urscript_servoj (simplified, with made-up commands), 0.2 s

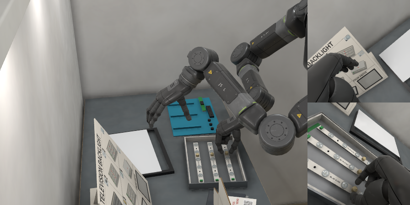R joints 41 32 -90 118 1 -90 94, 343 -73 828, 6 0 -100, 99 -8 6, 8, tips 15 31 124, 16 63 125, 6 44 74, -10 40 66, -22 39 59. L joints 58 15 -47 94 26 -97 47, 553 64 1053, 0 0 -100, -100 0 0, 96, tips 15 12 123, 21 -106 124, 4 -106 125, -13 -107 122, -28 -104 102. Torso joints 383. Base. Camera 685 1439 1827, -5 -89 -46, -99 9 -5
right: servoj([0.7203, 0.5554, -1.5724, 2.0661, 0.0151, -1.5656, 1.6362])
right: rq_move(235)
right: set_thumb([0.015, 0.031, 0.124])
right: set_index([0.016, 0.063, 0.125])
right: set_middle([0.006, 0.044, 0.074])
right: set_ring([-0.010, 0.040, 0.066])
right: set_little([-0.022, 0.039, 0.059])
left: servoj([1.0133, 0.2628, -0.8246, 1.6343, 0.4455, -1.6944, 0.8173])
left: rq_move(0)
left: set_thumb([0.015, 0.012, 0.123])
left: set_index([0.021, -0.106, 0.124])
left: set_middle([0.004, -0.106, 0.125])
left: set_ring([-0.013, -0.107, 0.122])
left: set_little([-0.028, -0.104, 0.102])
set_torso([0.383])
set_base([0.000, 0.000, 0.0000])

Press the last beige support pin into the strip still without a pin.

right: rq_move(239)
right: set_thumb([0.015, 0.033, 0.124])
right: set_index([0.016, 0.061, 0.125])
right: set_middle([0.006, 0.044, 0.073])
right: set_ring([-0.010, 0.040, 0.065])
right: set_little([-0.021, 0.039, 0.059])
set_base([0.000, 0.000, -0.0002])
